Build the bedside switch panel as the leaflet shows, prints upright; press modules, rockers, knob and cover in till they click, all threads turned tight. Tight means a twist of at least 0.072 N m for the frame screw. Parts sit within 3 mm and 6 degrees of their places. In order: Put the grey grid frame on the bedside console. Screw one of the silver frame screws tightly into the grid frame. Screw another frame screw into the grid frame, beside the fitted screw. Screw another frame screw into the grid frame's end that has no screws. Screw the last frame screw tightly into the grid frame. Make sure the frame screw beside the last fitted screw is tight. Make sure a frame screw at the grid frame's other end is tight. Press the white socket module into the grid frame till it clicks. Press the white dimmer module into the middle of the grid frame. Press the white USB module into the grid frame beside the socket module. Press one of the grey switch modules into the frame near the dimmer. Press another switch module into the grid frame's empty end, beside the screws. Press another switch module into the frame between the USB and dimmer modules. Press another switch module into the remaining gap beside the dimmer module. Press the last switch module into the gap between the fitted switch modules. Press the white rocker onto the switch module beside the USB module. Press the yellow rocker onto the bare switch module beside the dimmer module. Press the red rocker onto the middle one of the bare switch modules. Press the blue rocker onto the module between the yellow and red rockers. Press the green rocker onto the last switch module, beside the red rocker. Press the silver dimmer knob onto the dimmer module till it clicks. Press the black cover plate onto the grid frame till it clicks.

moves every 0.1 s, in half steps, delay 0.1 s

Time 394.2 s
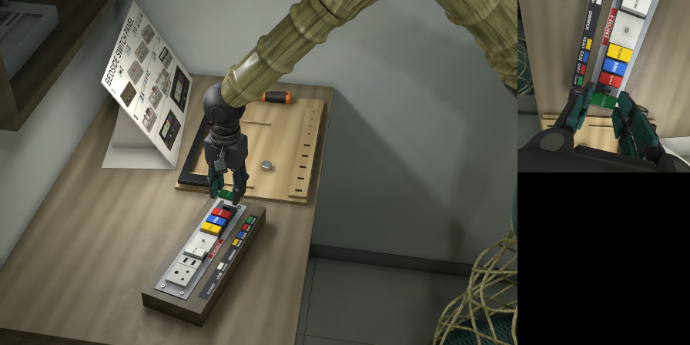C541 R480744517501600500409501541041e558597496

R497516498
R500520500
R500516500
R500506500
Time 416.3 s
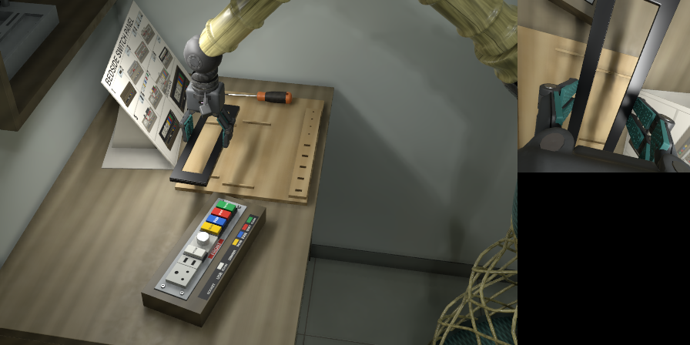C541 R468745564500600500403500525088e546601534

R502498387500508500500
R502498387500508500500
R504500388500508500500
R502500387497508500500
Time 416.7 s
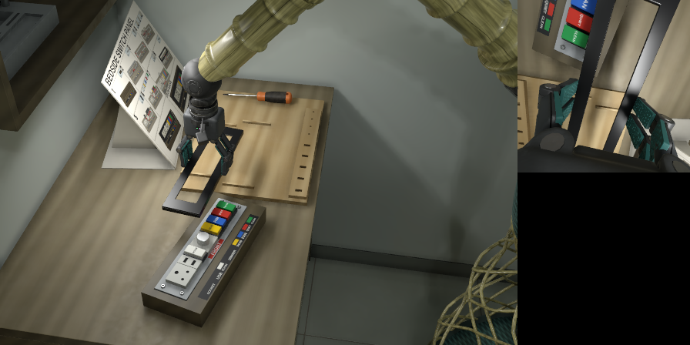C541 R468745539500600500405500531088e549601515

R501498389497508500500
R502498387500508500500
R503498390500508500500
R503498396500506500500
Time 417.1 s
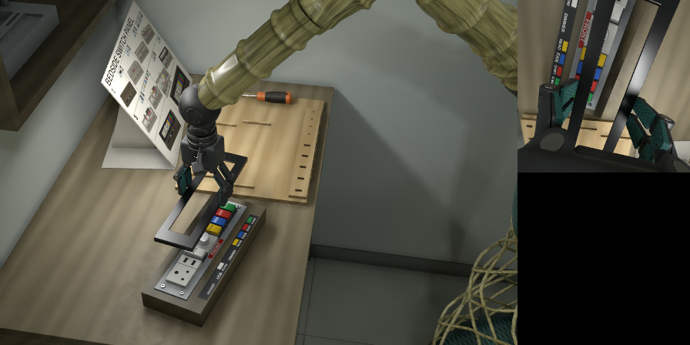C541 R468745511500600500407500538088e554604493

R502500410497506500500
R502500430
R501500450500504500500
R501500470500502500500
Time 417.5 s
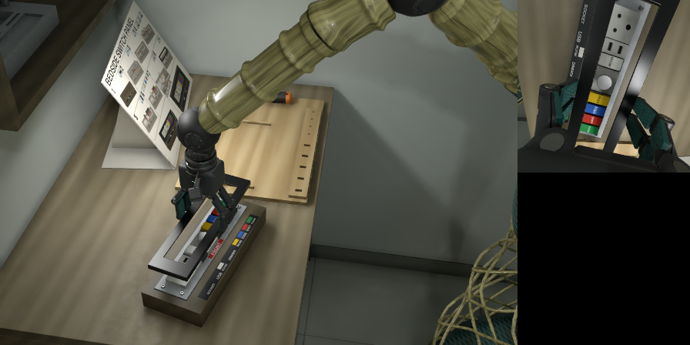C541 R468745496500600500409500541088e557606485

R501506486
R500516497
R500520500
R500516500
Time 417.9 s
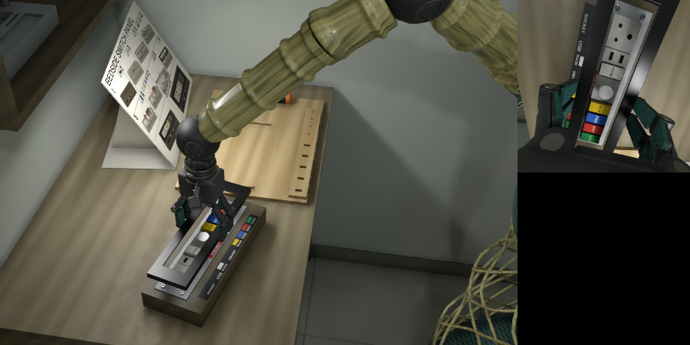C541 R468747493500600500409500541088e557608482

hold
hold
R500500500
hold
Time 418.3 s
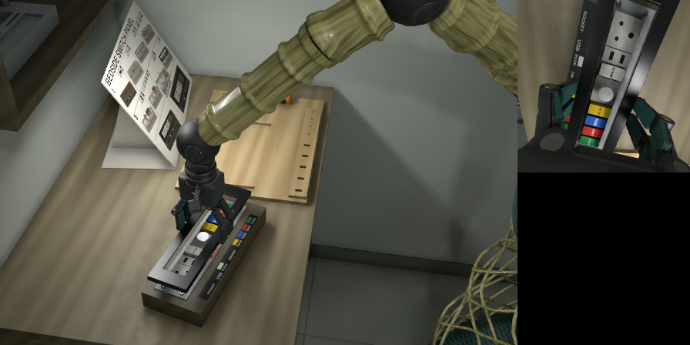C541 R468749493500600500409500541088e556609483

hold
R502510501
R502522501
R500528500
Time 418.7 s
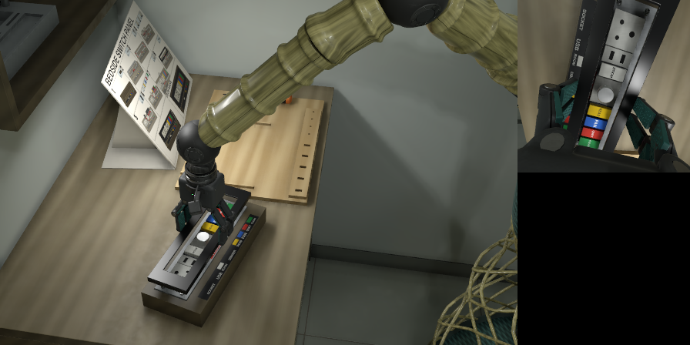C541 R468751493500600500409500541088e555609483

R498524499
R501516498
R501510498
R500506500
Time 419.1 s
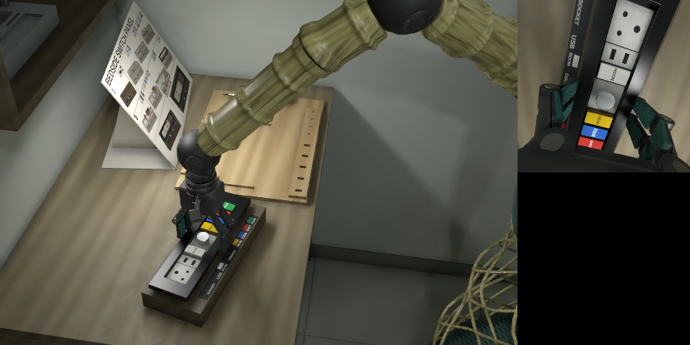C541 R468755493500600500409500541088e553612483

R500504500
R500506500
R500510500
R500516500
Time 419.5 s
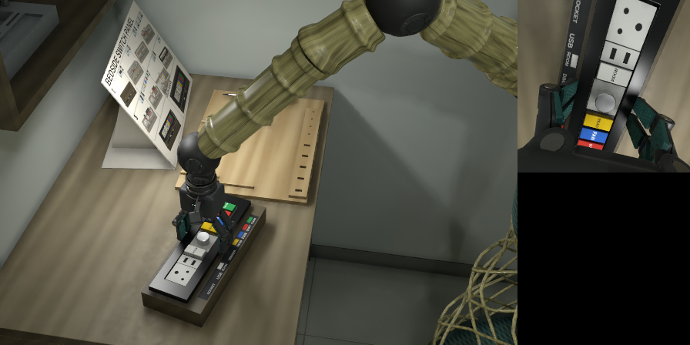C541 R468757493500600500409500541088e552613483

R501522498
R501528498
R500530500
R500530500
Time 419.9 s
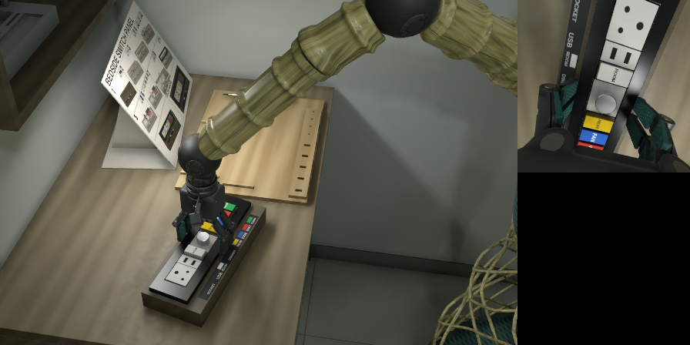C541 R468758493500600500409500541088e551614483

R500530500501500498500
hold
hold
R500518500
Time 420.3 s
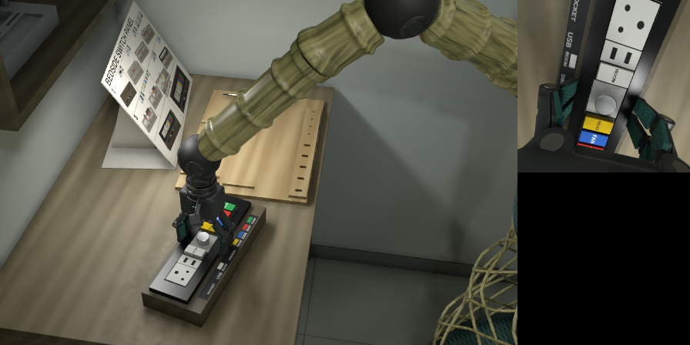C541 R468758493500600500409500542088e551614482

R500508500
R500500500
R500494500
R500492500
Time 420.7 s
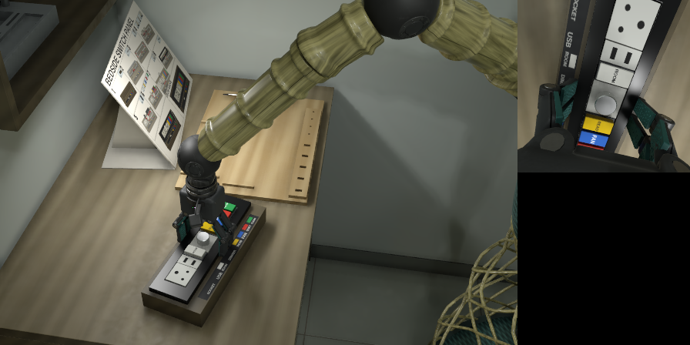C541 R468758493500600500409500542088e552614482

hold
hold
R501492498500500500512
hold
R503494500
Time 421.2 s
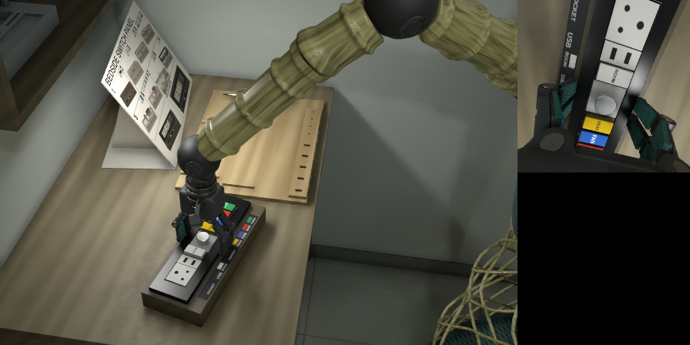C541 R468757493500600500409500541100e552613482

hold
R500496500
R500484500
R503466500
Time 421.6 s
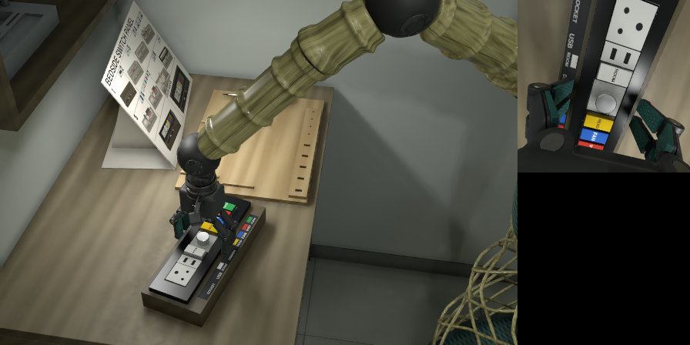C541 R468756493500600500409500542100e553613482

R503450500
R506438499
R514430498
R520428498
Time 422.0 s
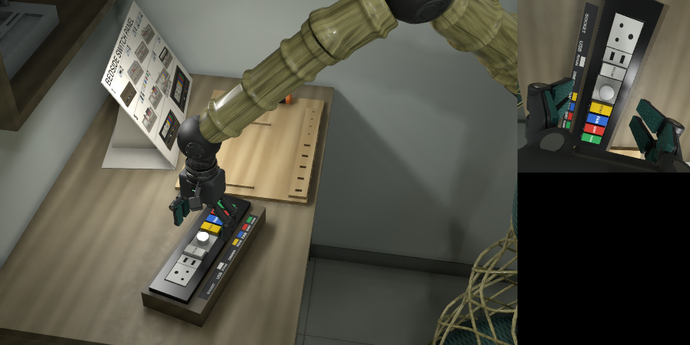C541 R469745493500600500409500542100e557607482

R521430496
R521438496
R518448496e533464510
R515458497e521466522
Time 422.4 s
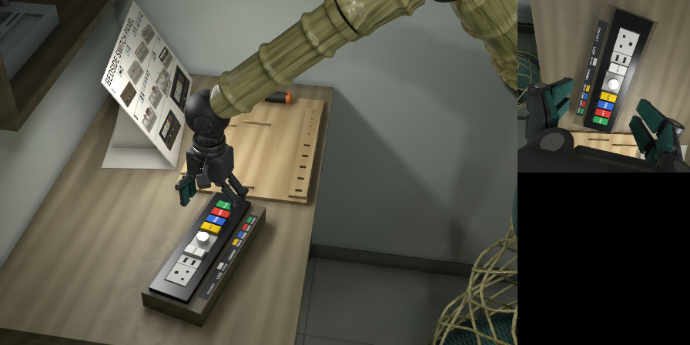C541 R474729492500600500409500541100e568596482

R511472499e513474523
R507484498e505486517
Re501496508
hold
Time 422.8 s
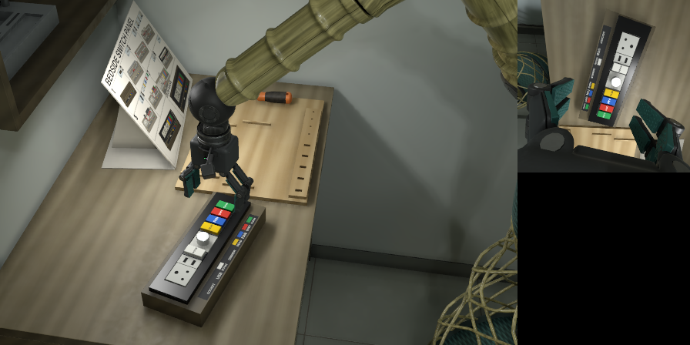C541 R476725492500600500409500542100e570592486

hold
hold
hold
hold
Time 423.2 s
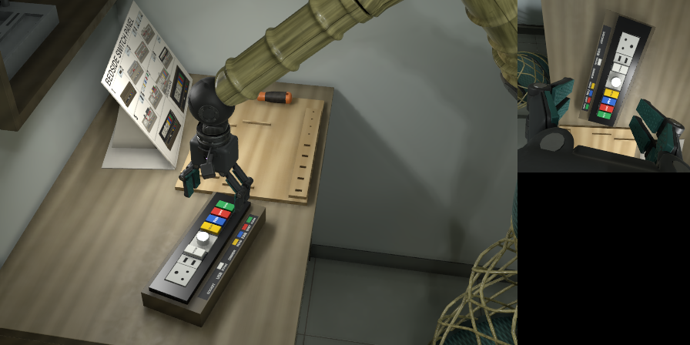C541 R476725492500600500409500542100e570592486

hold
hold
hold
hold
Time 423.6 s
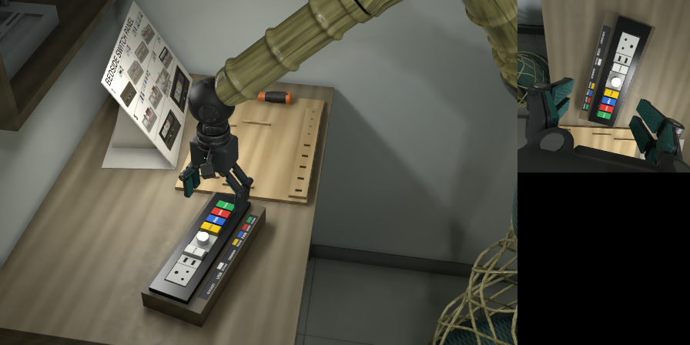C541 R476725492500600500409500542100e570592486

done
